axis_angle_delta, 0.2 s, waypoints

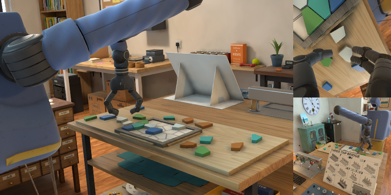R 556 66 897, -2 0 -100, -82 57 1, 50, tips 0 -37 160, 15 35 162, -15 35 162. Camera -272 -1322 1341, 55 80 -23, 81 -58 -6

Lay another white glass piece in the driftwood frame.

position: 0.2 2.4 -1.5; rotation: 0.44 -0.11 -0.89 1.5; gripper: 4.9; thumb: 0.0 0.0 0.0; index: 0.0 0.0 0.1; middle: 0.0 0.0 0.1
